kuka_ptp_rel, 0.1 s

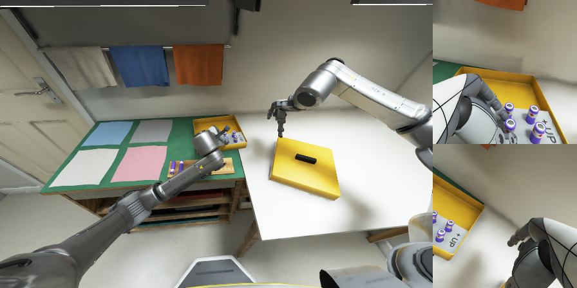R joints 53 70 -36 109 -118 79 -134, 612 -285 177, 0 0 -100, 100 0 0, 74, tips 9 -10 133, 17 112 134, 7 47 80, -11 44 71. L joints 37 12 -50 104 -2 -76 105, 658 -85 68, 28 -62 -73, -92 -40 -1, 11, tips 15 -31 134, 16 -70 136, 7 -47 80, -11 -43 71. Torso joints 663. Base. Head -4 45. Camera 136 -7 564, 70 -4 -71, -6 -100 0

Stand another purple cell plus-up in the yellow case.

R: GRIP(73.5)
L: PTP_REL {A1 0.75, A2 0.47, A3 0.33, A4 1.13, A5 1.21, A6 -1.05, A7 -0.41}
L: GRIP(11.0)
